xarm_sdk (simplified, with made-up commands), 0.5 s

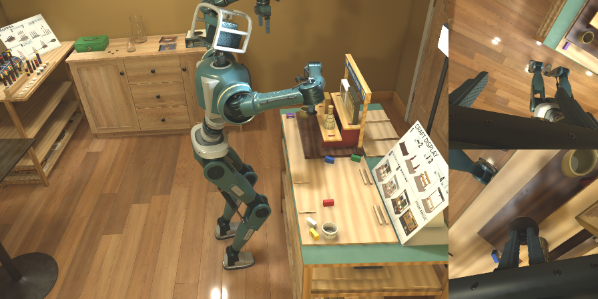R 428 -114 1007, -1 -1 -100, 69 72 -1, 14. L 332 334 1274, 0 0 -100, 0 -100 0, 110. Base. Camera -252 -1645 2014, 12 80 -59, 97 -21 -9
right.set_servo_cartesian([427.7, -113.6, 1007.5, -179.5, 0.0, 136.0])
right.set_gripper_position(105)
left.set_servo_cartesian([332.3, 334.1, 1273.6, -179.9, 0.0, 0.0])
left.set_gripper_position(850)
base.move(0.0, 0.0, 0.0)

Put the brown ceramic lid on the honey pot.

right.set_servo_cartesian([454.2, 7.0, 992.8, -180.0, 0.1, 135.5])
right.set_gripper_position(61)
left.set_servo_cartesian([332.4, 334.1, 1273.4, -180.0, 0.0, 0.0])
base.move(0.2, 0.1, 0.0)
